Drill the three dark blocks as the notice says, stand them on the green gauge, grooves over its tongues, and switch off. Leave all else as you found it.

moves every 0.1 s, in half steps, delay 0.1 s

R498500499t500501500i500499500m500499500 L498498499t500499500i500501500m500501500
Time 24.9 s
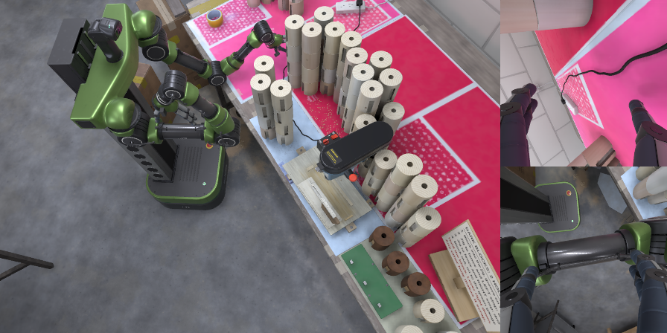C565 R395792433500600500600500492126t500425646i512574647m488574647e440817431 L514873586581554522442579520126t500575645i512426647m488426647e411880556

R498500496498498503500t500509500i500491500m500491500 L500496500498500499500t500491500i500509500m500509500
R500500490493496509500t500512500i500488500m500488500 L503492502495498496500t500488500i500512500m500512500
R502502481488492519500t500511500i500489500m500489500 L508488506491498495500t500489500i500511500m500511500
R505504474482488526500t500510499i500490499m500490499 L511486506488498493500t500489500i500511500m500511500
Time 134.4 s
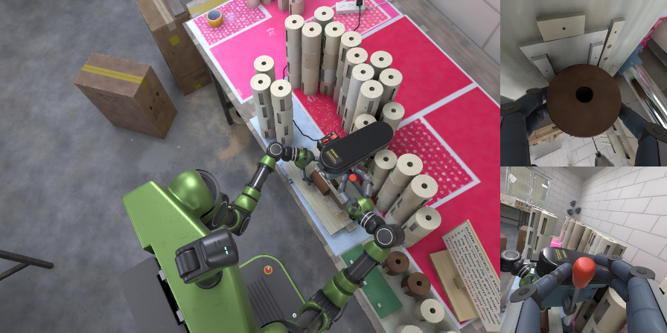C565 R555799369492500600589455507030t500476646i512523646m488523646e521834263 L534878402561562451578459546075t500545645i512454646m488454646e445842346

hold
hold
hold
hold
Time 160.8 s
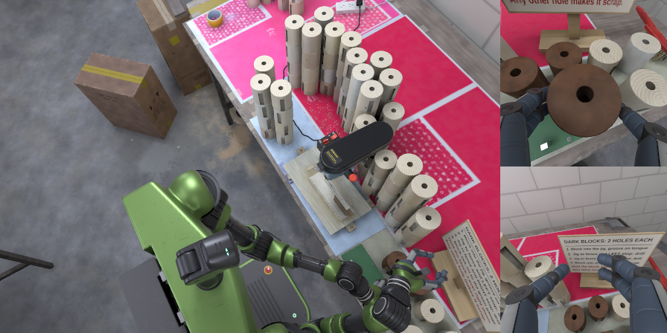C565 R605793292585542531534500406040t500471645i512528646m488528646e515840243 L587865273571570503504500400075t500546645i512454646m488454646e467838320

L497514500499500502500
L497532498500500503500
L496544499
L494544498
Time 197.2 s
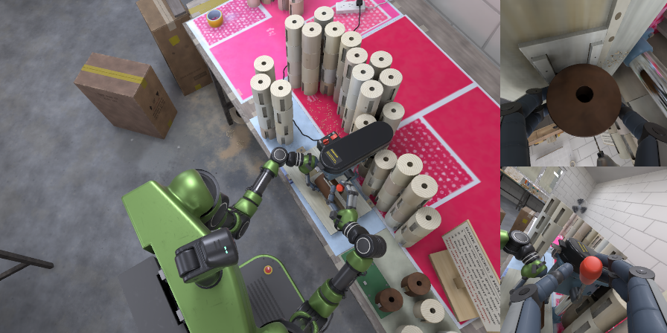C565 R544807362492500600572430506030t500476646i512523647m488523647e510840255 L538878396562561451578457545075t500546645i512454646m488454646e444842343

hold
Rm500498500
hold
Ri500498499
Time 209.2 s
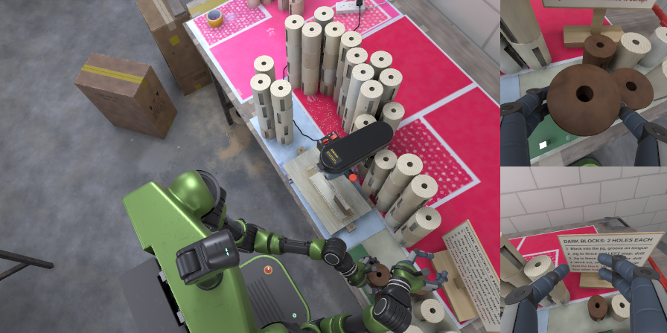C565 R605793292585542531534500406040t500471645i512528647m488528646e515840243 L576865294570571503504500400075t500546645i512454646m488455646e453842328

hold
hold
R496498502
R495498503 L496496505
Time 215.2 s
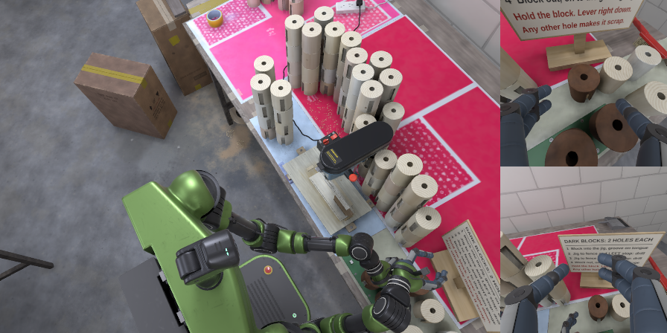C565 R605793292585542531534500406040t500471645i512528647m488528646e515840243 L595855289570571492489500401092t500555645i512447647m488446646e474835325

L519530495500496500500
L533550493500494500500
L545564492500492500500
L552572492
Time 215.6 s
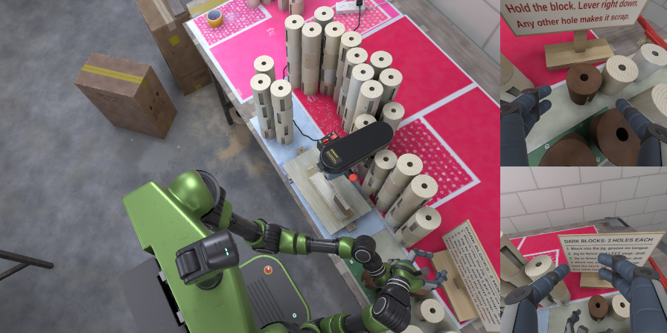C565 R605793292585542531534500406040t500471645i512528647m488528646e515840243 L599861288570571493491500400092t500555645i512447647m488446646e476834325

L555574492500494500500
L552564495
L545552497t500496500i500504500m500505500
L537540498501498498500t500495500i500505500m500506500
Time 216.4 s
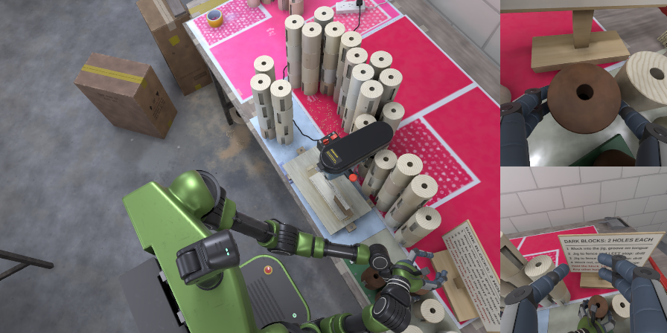C565 R605793292585542531534500406040t500471645i512528647m488528646e515840243 L614879287570571496495500400080t500549645i512452647m488453646e491826322

Lt500495500i500503500
Lt500482499i500512500m500513500
Lt500470495i500521498m500522498
Lt500467494i500525497m500526497
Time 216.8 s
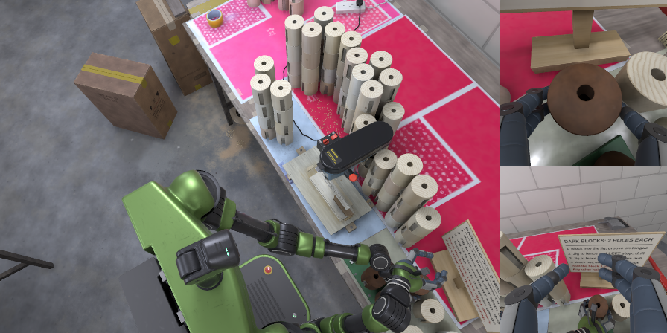C565 R605793292585542531534500406040t500471645i512528647m488528646e515840243 L614879287570571496495500400076t500547645i512454647m488454646e491825322

Lt500466493i500527496m500527496
Lt500467493m500528496
hold
hold
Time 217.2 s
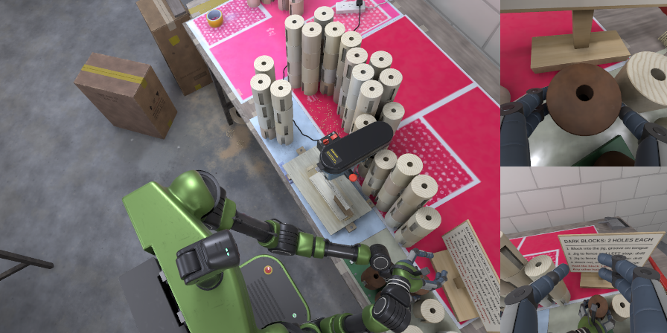C565 R605793292585542531534500406040t500471645i512528647m488528646e515840243 L614879287570571497495500400075t500546645i512454647m488454646e492825322

hold
hold
hold
hold
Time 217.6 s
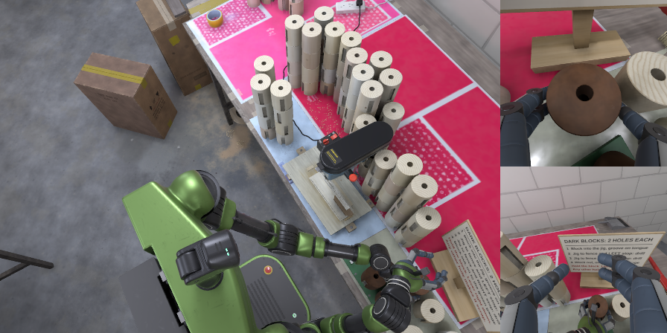C565 R605793292585542531534500406040t500471645i512528647m488528646e515840243 L614879287570571497495500400075t500546645i512454647m488454646e492825322

hold
hold
hold
hold
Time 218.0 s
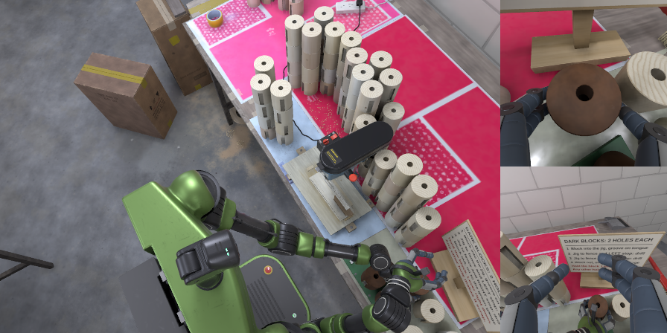C565 R605793292585542531534500406040t500471645i512528647m488528646e515840243 L614879287570571497495500400075t500546645i512454647m488454646e492825322

hold
hold
hold
L495476503497500500500
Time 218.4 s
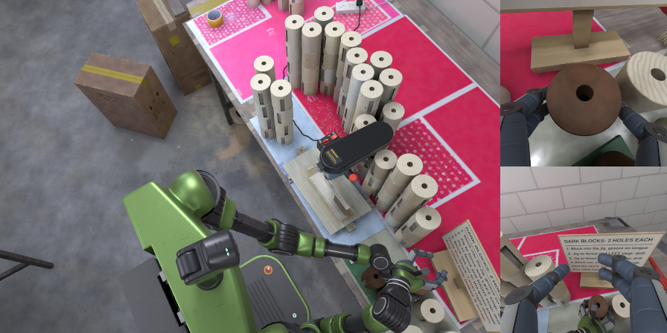C565 R605793292585542531534500406040t500471645i512528647m488528646e515840243 L614879287570571497495500400075t500546645i512454647m488454646e492825322

L493450509496498502500
L484422523489492501500
L472404539481486505500
L461396553475480509500
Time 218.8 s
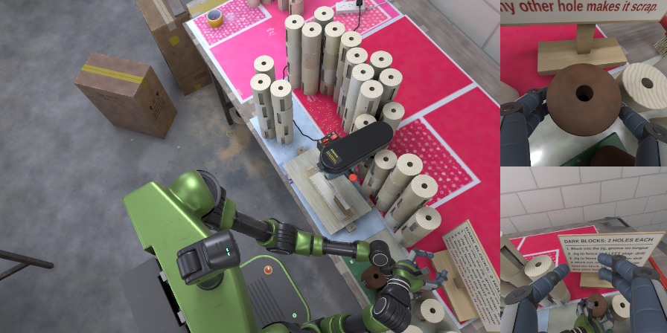C565 R605793292585542531534500406040t500471645i512528647m488528646e515840243 L613871289570572495497496400075t500546645i512454647m488454646e490827323

L455390564473476509500
L447396568470474509500
L437406570467474510500
L422426571466474511500
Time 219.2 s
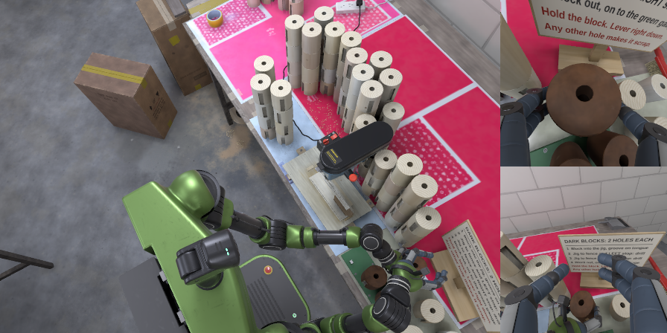C565 R605793292585542531534500406040t500471645i512528647m488528646e515840243 L605853300566575493512480403075t500545645i512454647m488454646e482832327

L409446571464472513500
L397470569464472513500
L388488567466472511500
L384502567466472511500
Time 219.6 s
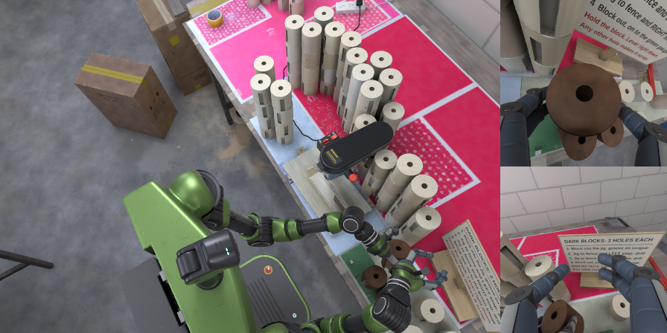C565 R605793292585542531534500406040t500471645i512528647m488528646e515840243 L589845312562577487529462412075t500545645i512454647m488454646e470837332

L382508565466472511500
L382512565466474511500
R495500503 L382514565467474512500
R483510515500494500500 L382514565467474512500
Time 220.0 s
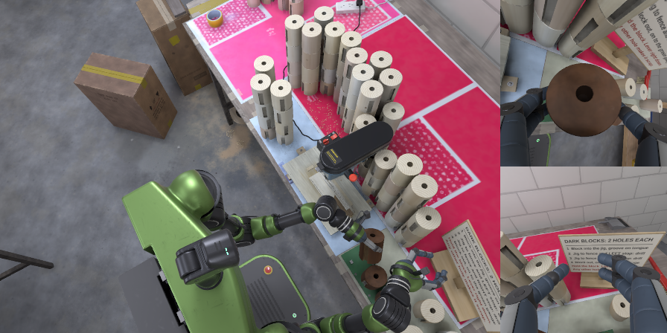C565 R605793292585542531534500406040t500471645i512528647m488528646e515840243 L569847323559578481545448428075t500545645i512454647m488454646e451842334

R468524531499486502500 L384514567467472512500
R449540549498476503500 L387514569466472511500
R435554563498468503500 L391514574466472511500
R427564573498464503500 L396516581466472511500
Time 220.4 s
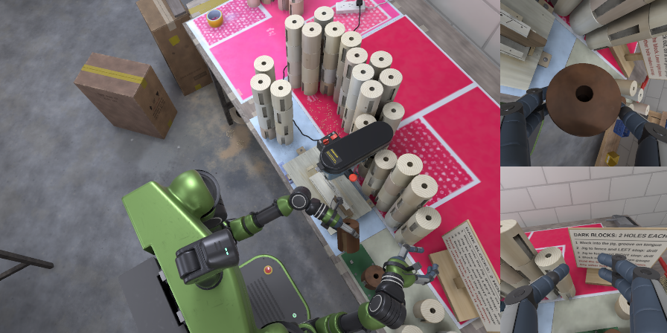C565 R599798298582543538543499410040t500471645i512528647m488528646e511841243 L550849335557578475560439447074t500545645i512454647m488454646e432843330

R424570577499462504500 L401520587466472511500
R421574578500460503500 L407522595464472513500
R422578576500458503500 L414524600464472513500
R425582573502458501500 L420524605464472513500
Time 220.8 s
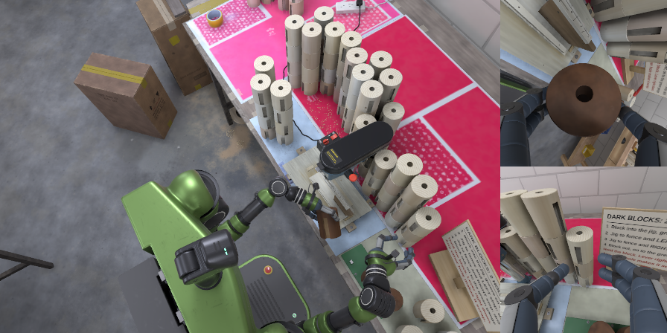C565 R586811312570545555562500422040t500471645i512528647m488528646e501843240 L533853350557576468571435472074t500545645i512454647m488454646e423842321

R427586570503458500500 L426526607466472511500
R428590568503458500500 L432526612466472511500
R431592565504460498500 L437528616467472512500
R432596564504460498500 L440528618466472514500
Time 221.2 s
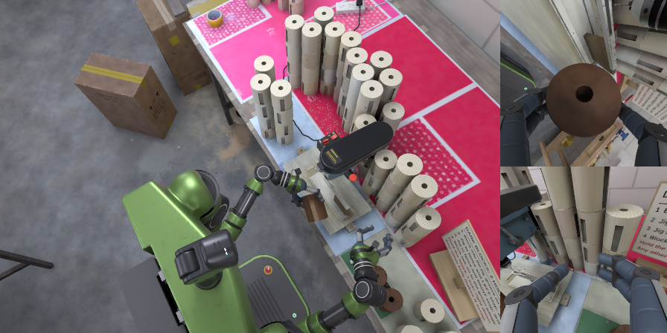C565 R573826325554544571580500439040t500471645i512528647m488528646e493843236 L520857369557573462578437497074t500545645i512454647m488454646e428842318

R433598562504458498500 L443528621466472514500
R433600562507458498500 L446528620464472513500
R435598560507458498500 L452530620466472511500
R437596557507462498500 L471530615469474511500
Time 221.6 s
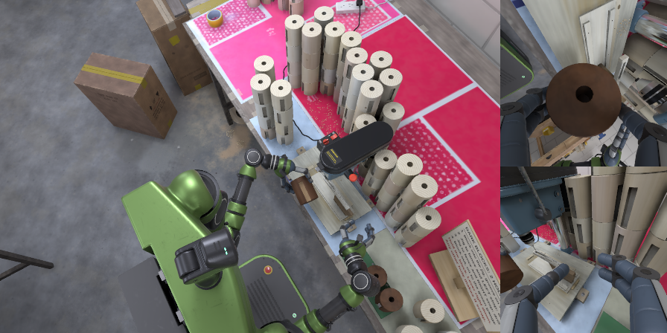C565 R562843337536541584592500461040t500471645i512528647m488528646e490843235 L511862389559569457581445523074t500545645i512454647m488454646e435843327

R444586552505464497500 L492528603471476511500
R454570543504470498500 L511524583477480510500
R464552533503478500500 L520518559482484506500
R479532517503486500500 L517510534
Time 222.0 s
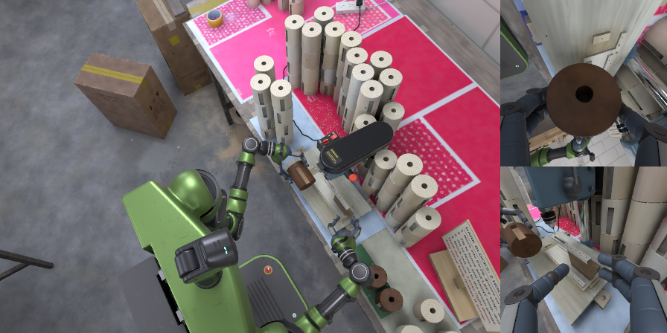C565 R552858346519538591598500480040t500471645i512528647m488528646e492843236 L510867407561564454579456542074t500545645i512454647m488454646e439843340

L507502513496496502500
R496502499500498500500
hold
hold
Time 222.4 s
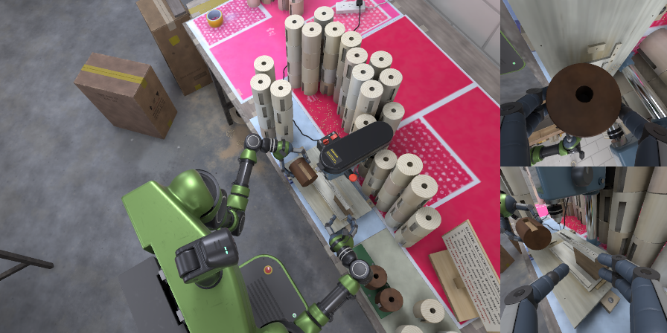C565 R550861348515537592599500484040t500471645i512528647m488528646e494843238 L512868410561564453579458545074t500545645i512454647m488454646e440842344

hold
hold
R501498496 L500496497
R502498494 L501494496
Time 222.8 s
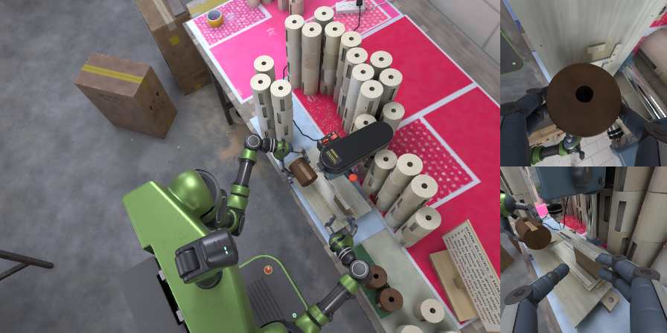C565 R550861348515537592599500484040t500471645i512528647m488528646e494843238 L512868410561564453579458545074t500545645i512454647m488454646e440842344

hold
hold
hold
hold
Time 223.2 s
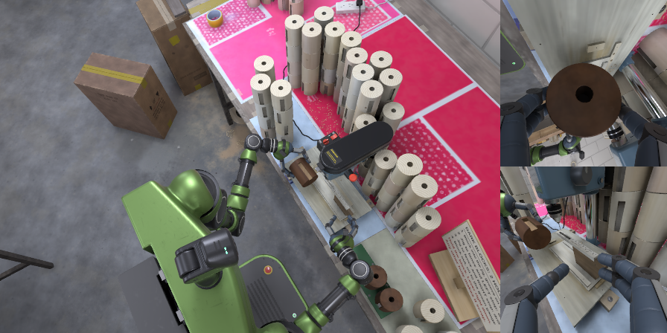C565 R550861348515537592599500484040t500471645i512528647m488528646e494843238 L512868409561564453579458545074t500545645i512454647m488454646e440842344

hold
hold
hold
hold
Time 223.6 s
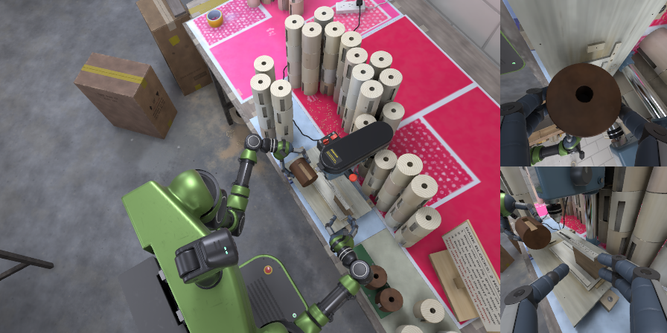C565 R550861348515537592599500484040t500471645i512528647m488528646e494843238 L512868409561564453579458545074t500545645i512454647m488454646e440842344

L513504506498500499500
L529512515
L547518524497502498500
L555522530497502498500
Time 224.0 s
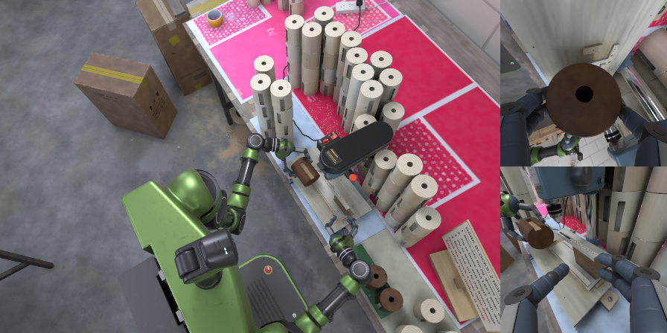C565 R550861348515537592599500484040t500471645i512528647m488528646e494843238 L515870411561563453578458546074t500545645i512454647m488454646e441842346

L553526526497502498500
L544528522
L531530512500502497500
L521528506
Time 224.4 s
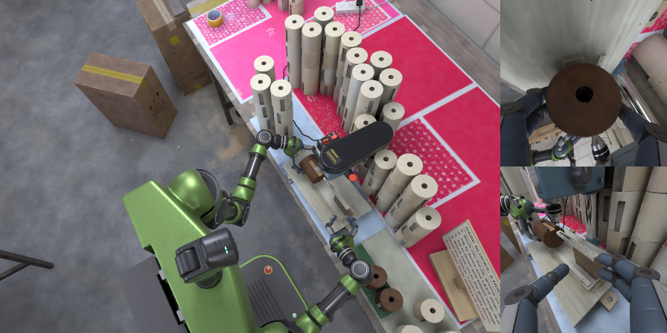C565 R550861348515537592599500484040t500471645i512528647m488528646e494843238 L524875416561562451579458545074t500545645i512454647m488454646e445840354

L510518500
hold
hold
L500498497
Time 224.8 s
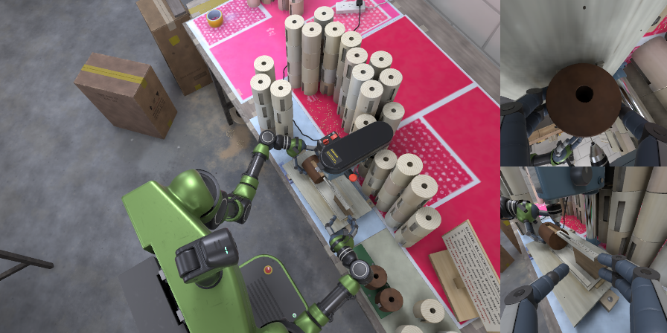C565 R550861348515537592599500484040t500471645i512528647m488528646e494843237 L526878416562561450579457545074t500545645i512454647m488454646e447839356

hold
hold
hold
L498498499
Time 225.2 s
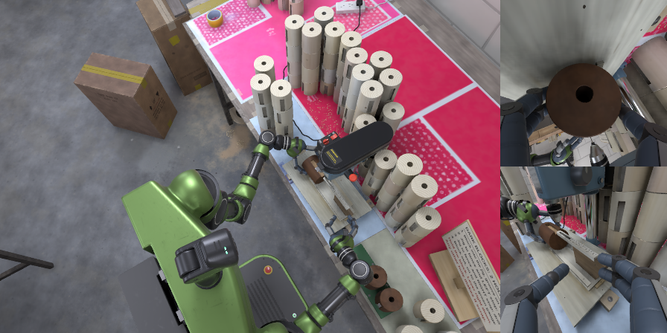C565 R550861348515537592599500484040t500471645i512528647m488528646e494843237 L526878416562561451579457545074t500545645i512454647m488454646e447839356

hold
hold
hold
hold
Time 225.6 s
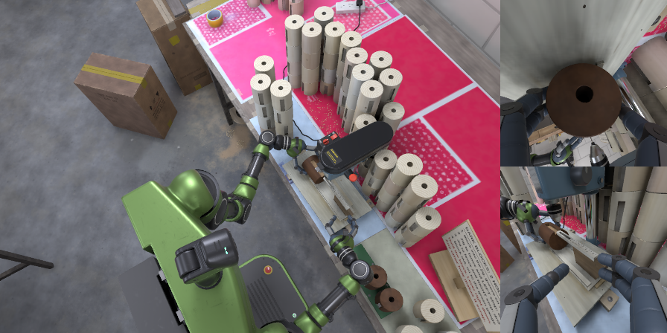C565 R550861348515537592599500484040t500471645i512528647m488528646e494843237 L526878416562561451579457545074t500545645i512454647m488454646e447840356

hold
hold
hold
hold
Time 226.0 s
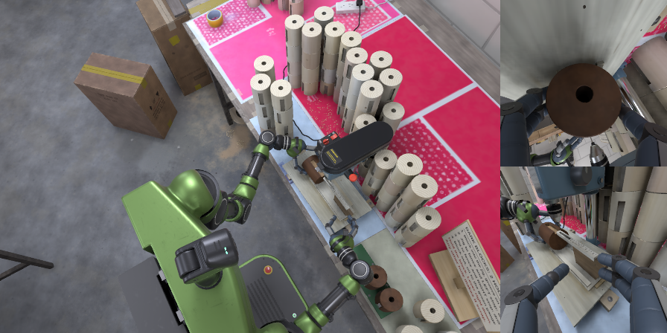C565 R550861348515537592599500484040t500471645i512528647m488528646e494843237 L526878416562561451579457545074t500545645i512454647m488454646e447840356

hold
hold
hold
hold
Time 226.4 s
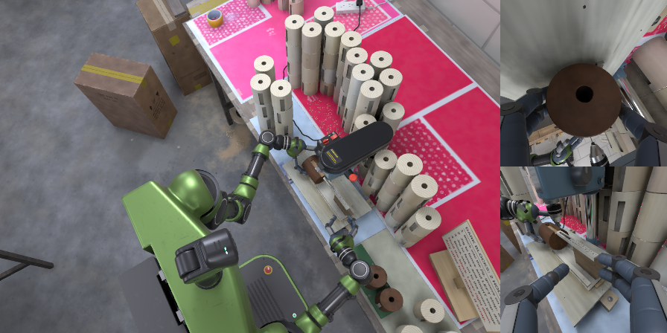C565 R550861348515537592599500484040t500471645i512528647m488528646e494843238 L526878416562561451579457545074t500545645i512454647m488454646e447840356

hold
hold
hold
hold
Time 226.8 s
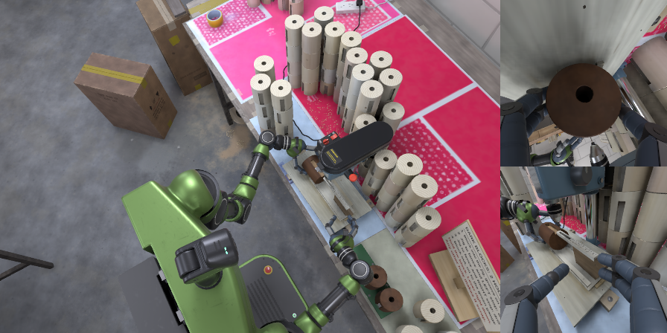C565 R550861348515537592599500484040t500471645i512528647m488528646e494843238 L526878416562561451579457545074t500545645i512454647m488454646e447840356

hold
hold
hold
hold
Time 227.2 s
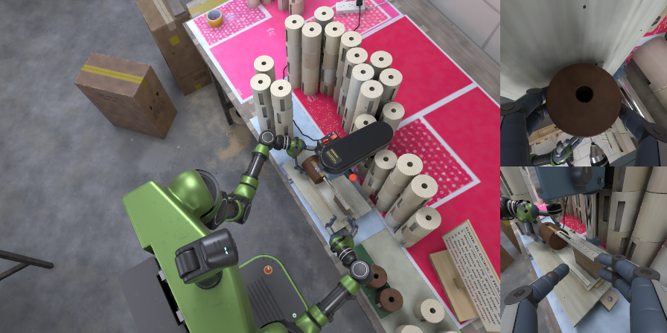C565 R550861348515537592599500484040t500471645i512528647m488528646e494843238 L526878416562561451579457545074t500545645i512454647m488454646e447840356

hold
hold
R510508497497508500500 L500498497
R521518496496516502500 L502498494
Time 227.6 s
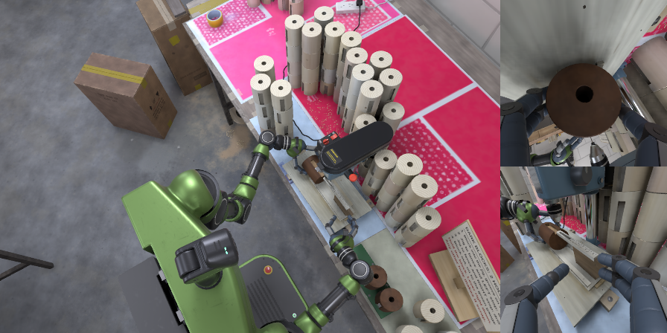C565 R550861348515537592599500484040t500471645i512528647m488528646e494843238 L526878416562561451579457545074t500545645i512454647m488454646e447840356

R533528493493528502500 L507498485
R543536491492536504500 L513498477
R550542488489542504500 L518498468
R553546488489546504500 L523498462
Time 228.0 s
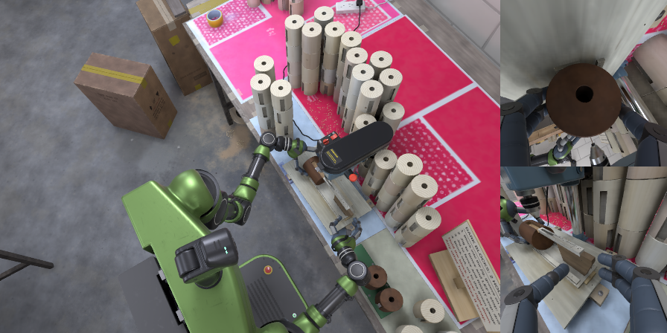C565 R557866347529542586595501468040t500471645i512528647m488528646e492843236 L528878414562561451578457545074t500545645i512454647m488454646e446840355

R551546490489546504500 L529498454
R549544493489542504500 L532498449
R539542508492532504500 L530500452
R528540522494522501500 L524500460
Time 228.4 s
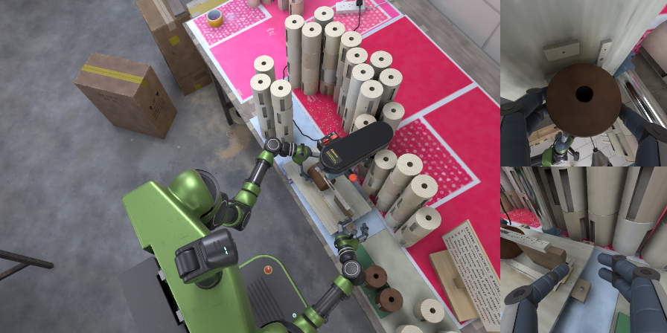C565 R566875345549548573583500444040t500471645i512528647m488528646e491843235 L532878406561562451579457545074t500545645i512454647m488454646e446841350

R511530534497512500500 L514500476
R497518536
R486508534
R482502536t500497501
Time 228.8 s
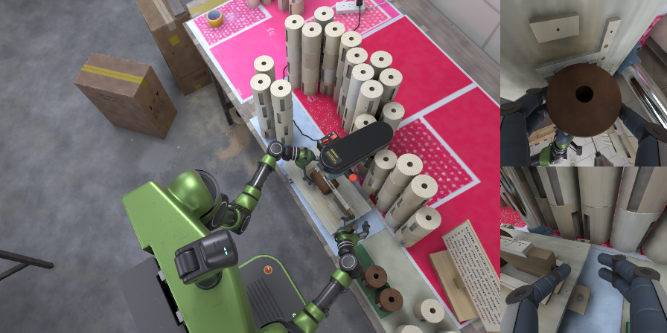C565 R568880350553550568579500438038t500473644i512528647m488528646e494843238 L535878402561562451579457544074t500545645i512454647m488454646e445842347

R480498538
R482496536t500496502
R487496526 L498500499
R494496513t500495502 L498500496
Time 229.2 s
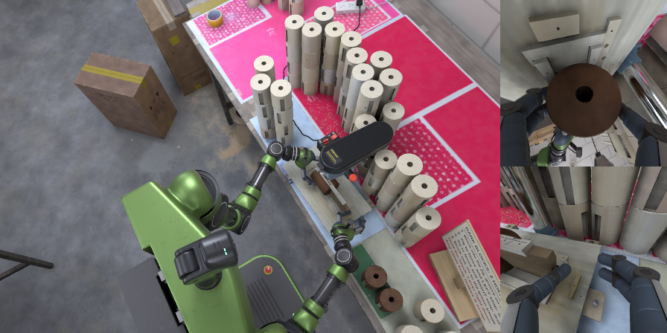C565 R565880356553550568579500438038t500473645i512528647m488528646e495843240 L535878402561561450579457545074t500545645i512454647m488454646e445842347

R507494491t500495501
R515486474501500498500t500493501
R508464461502496497500
R490442454505490494500t500499500
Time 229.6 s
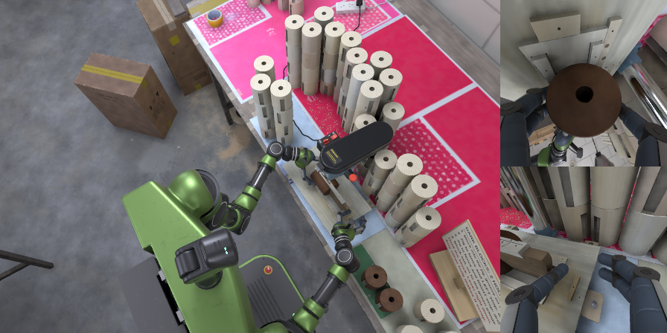C565 R566879354553550569579500439043t500469646i512528647m488528646e495843240 L535878402562561450579457545074t500545645i512454647m488454646e445842347

R479418458508482486500t500502499
R476408469512474481500t500503499 L498500499
R479404481514468476500
R483408489515466474500
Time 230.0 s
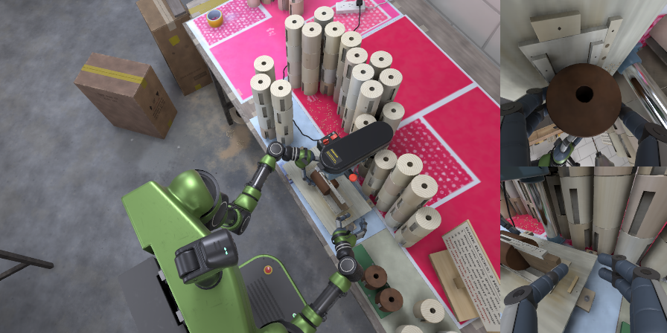C565 R563865348549542577585496448041t500470645i512528647m488528646e491843235 L535878402562561451579457545074t500545645i512454647m488454646e445842347

R487412494515466474500
R487412497517464475500
R488410499517464475500
R487408500517464475500
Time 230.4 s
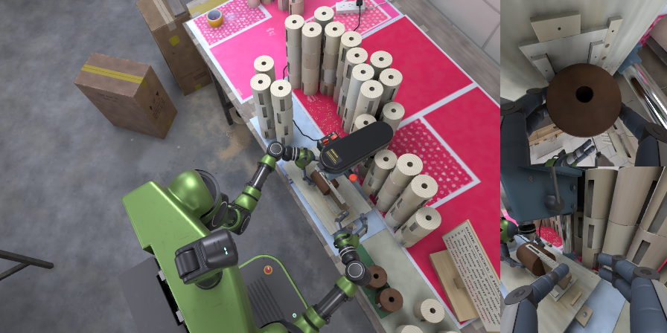C565 R560849348536527589593486466041t500470645i512528647m488528646e491843235 L535878402562561450579457545074t500545645i512454647m488454646e445842347

R488406503515466474500
R488400509515466474500
R490394515514466476500
R493388522516464477500
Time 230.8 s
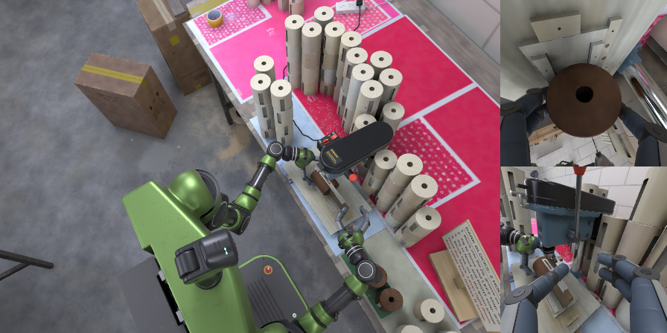C565 R558832349520514597595473484041t500470645i512528647m488528646e497843240 L535878402562561451579457545074t500545645i512454647m488454646e445842347

R495384529516466477500
R496382535515468478500
R497390539513472480500
R497404543511476483500
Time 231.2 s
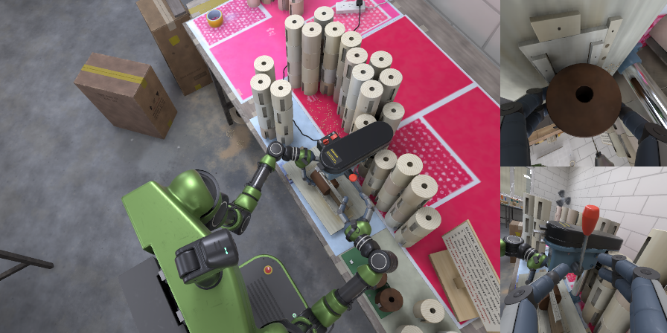C565 R557812354501504600592461500041t500470645i512528647m488528646e509841249 L535878402562561450579457545074t500545645i512454647m488454646e445842347

R494428549507484488500
R494450553505490494500t500504500i500496500m500496500
R494472553502496497500i500495500
R494484549t500504500m500495500
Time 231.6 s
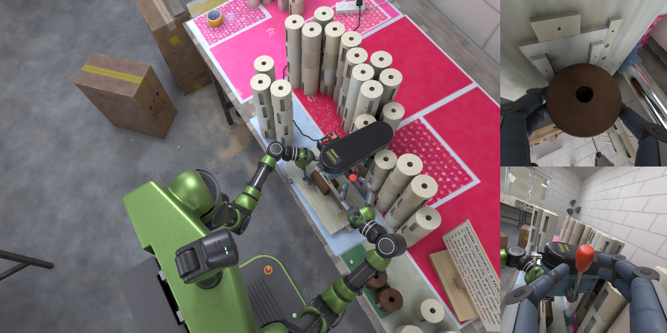C565 R556800363492500600589455507038t500472645i512527647m488527646e519836259 L535878402562561450579457545074t500545645i512454647m488454646e445842347

R495492532t500503499i500497499m500498499
Rt500510497i500492498m500493498
Rt500502500i500498500m500498500
Rt500506499i500495499m500495499
